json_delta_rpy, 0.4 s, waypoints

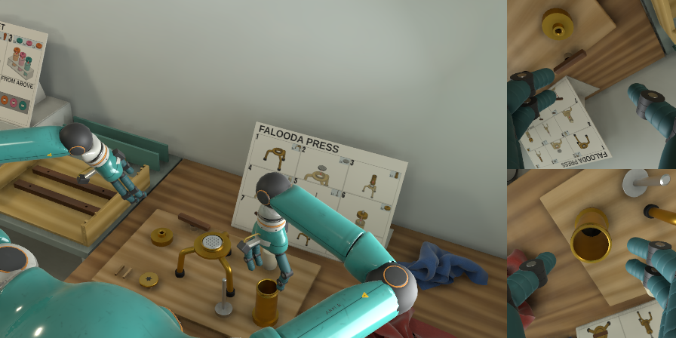R 421 -136 162, -1 -1 -100, 41 91 -1, 68, tips 0 -43 146, 12 41 147, -12 42 147. L 510 276 204, 54 -20 -81, 64 73 25, 70, tips 0 44 145, 12 -43 147, -12 -43 147. Base. Camera -485 -483 1160, 74 32 -59, 43 -90 4

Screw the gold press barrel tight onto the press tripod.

{"right": {"position": {"x": 0.2, "y": -2.1, "z": -26.7}, "rotation": {"roll": 0.0, "pitch": 0.0, "yaw": -0.1}, "grip": 0.48, "thumb": {"thumb_x": 0.0, "thumb_y": 4.0, "thumb_z": 0.0}, "index": {"index_x": 0.0, "index_y": -3.5, "index_z": 0.0}, "middle": {"middle_x": 0.0, "middle_y": -3.5, "middle_z": 0.0}}, "left": {"position": {"x": 0.2, "y": -0.7, "z": -0.4}, "rotation": {"roll": -0.2, "pitch": 0.7, "yaw": 0.0}, "thumb": {"thumb_x": 0.0, "thumb_y": 0.3, "thumb_z": 0.0}, "index": {"index_x": 0.0, "index_y": 0.0, "index_z": -0.7}, "middle": {"middle_x": 0.0, "middle_y": 0.0, "middle_z": -0.7}}, "base": {"forward": 0.3, "left": -0.4, "turn_left": 0.0}}
